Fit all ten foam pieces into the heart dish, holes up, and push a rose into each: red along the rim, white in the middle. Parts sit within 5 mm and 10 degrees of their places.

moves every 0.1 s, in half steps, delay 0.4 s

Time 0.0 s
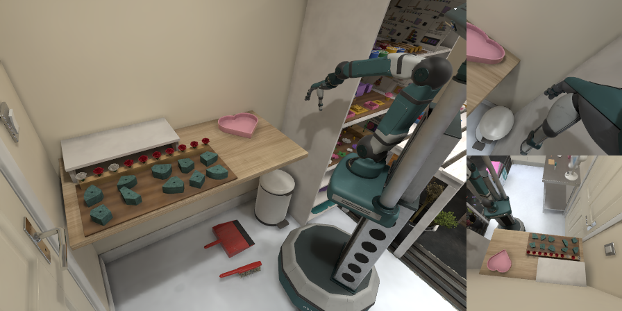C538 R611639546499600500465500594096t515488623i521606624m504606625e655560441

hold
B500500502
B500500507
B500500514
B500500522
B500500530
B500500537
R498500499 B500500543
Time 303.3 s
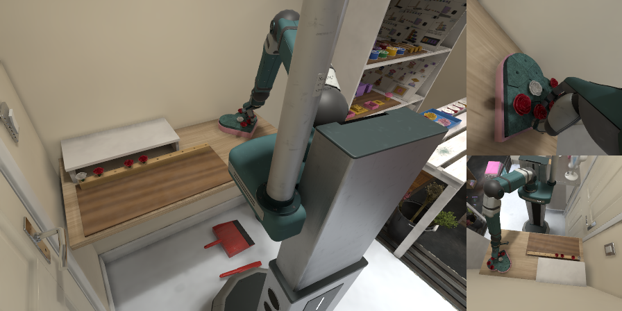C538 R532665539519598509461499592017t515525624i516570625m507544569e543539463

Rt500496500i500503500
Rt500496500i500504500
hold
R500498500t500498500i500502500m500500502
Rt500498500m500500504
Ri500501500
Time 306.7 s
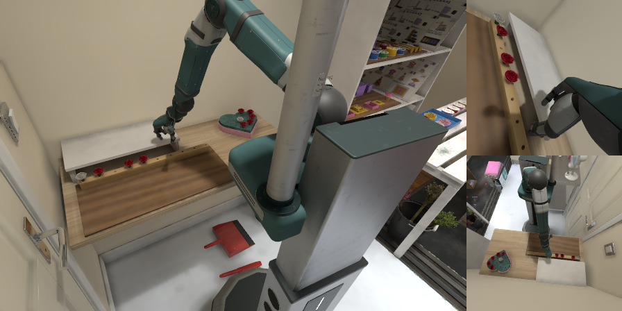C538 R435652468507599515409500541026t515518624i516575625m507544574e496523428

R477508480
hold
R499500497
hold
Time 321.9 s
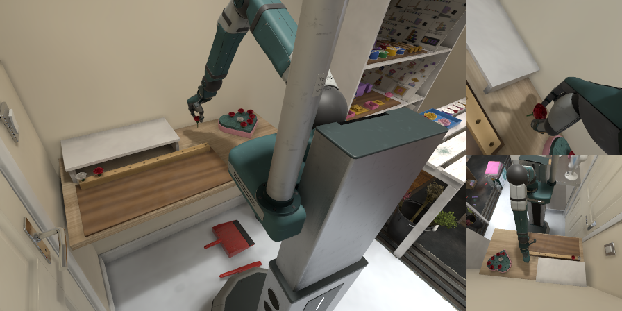C538 R470645507511599510430500571018t515524624i515570625m506544569e513519441

R599502590502522501500
R582514572501516498500
R552532546501510498500
R526544523
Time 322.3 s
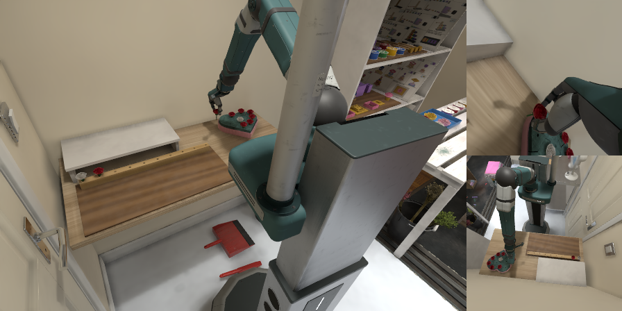C538 R491644526513599509443500582018t515524624i515570625m506544569e524522449

R512542508t499503499
R504530501
hold
hold
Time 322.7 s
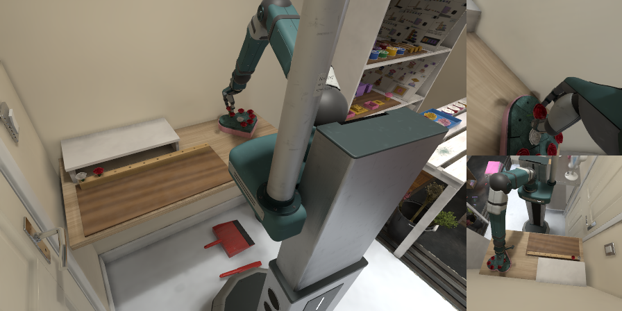C538 R505650539514599507453501588018t515524624i515570625m506544569e532531457

hold
hold
hold
R500506500
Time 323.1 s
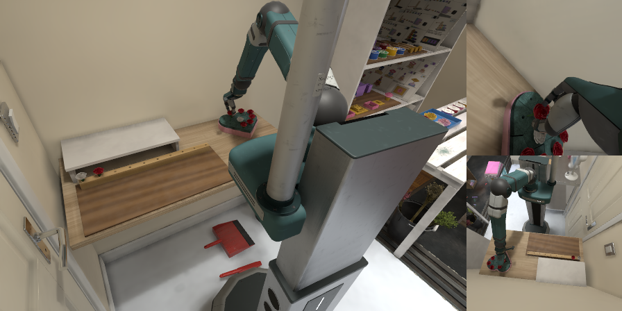C538 R506654539514599507453500588017t514525624i515570625m506544569e531534458

R500514500502500501500
R500518500
R500520500
R501522498
R501524498
R500526500
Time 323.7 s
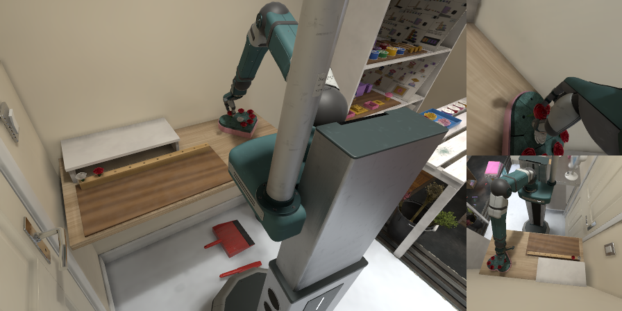C538 R506655539514599508452500588017t514525624i515570625m506544569e531534458

R500528500
R500526500
R501520498
R500510500
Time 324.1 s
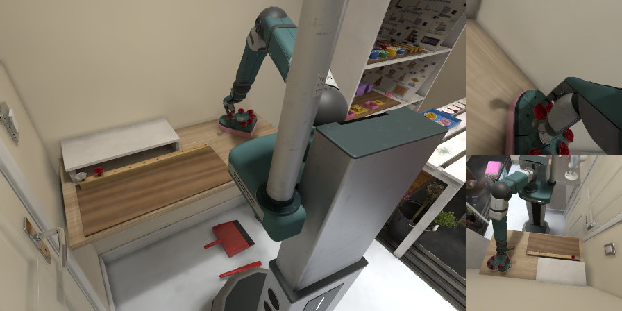C538 R506660539514599508452500588017t514525624i515570625m506544569e531539460

hold
hold
hold
Rt500501500i500499500
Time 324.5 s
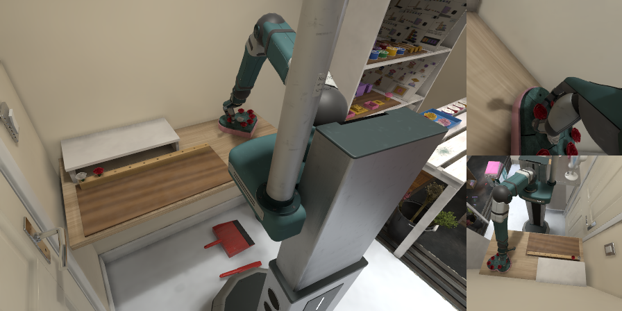C538 R506665539514599508452500588017t514525624i515570625m506544569e531542461

Rt500499500i500500501
Rt500498500i500502500
Rt500496500i500504500
hold
Rt500497500i500502500m500500501
Rt501498500i500501500m500500503
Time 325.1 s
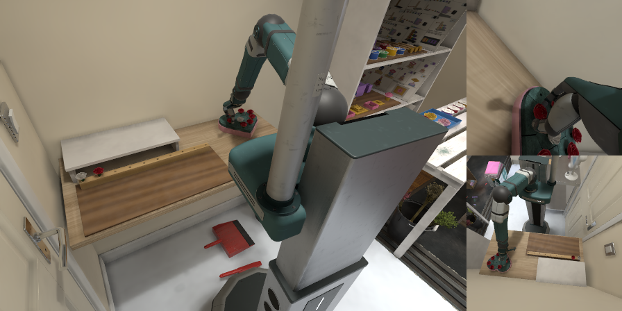C538 R506665539514599508452499588017t514525624i515570625m506544569e531542461

Rt501498500i500501500m500500504
R500498500
Ri500501500m500500502
R500490500t500499501
